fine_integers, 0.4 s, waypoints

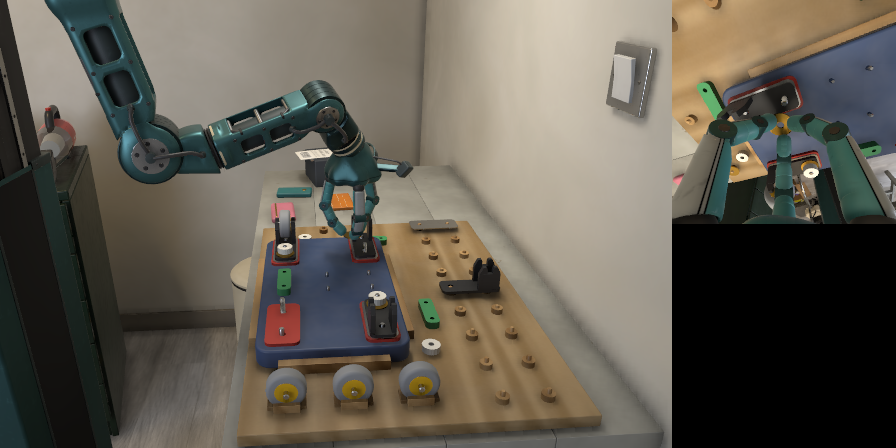R 442 165 902, -1 0 -100, -66 -75 0, 17, tips 0 -19 152, 11 7 152, -16 9 152. Base. Camera 497 -789 1323, -8 91 -40, 100 8 -1
44183,16514,90196,-29348,11165,109,1703,0,-1858,15171,1140,658,15208,-1620,935,15211,0,0,0

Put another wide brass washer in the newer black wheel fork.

44188,16563,89822,-29365,11126,72,225,0,-1649,15074,739,458,15007,-1217,733,15015,0,0,-2
